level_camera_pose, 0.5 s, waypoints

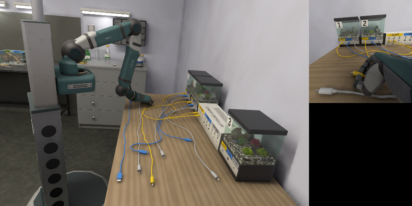R -10 492 1278, 22 70 68, 97 -9 -22, 0, tips 19 34 107, 19 55 108, 7 43 70. Base. Camera 491, 3 35 94, 100 -8 0
R498623570522570568597491478000t500500500i500500500m500500500 B500500500

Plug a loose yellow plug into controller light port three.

R498622570522570568597491478000t500512493i502488493m500500494
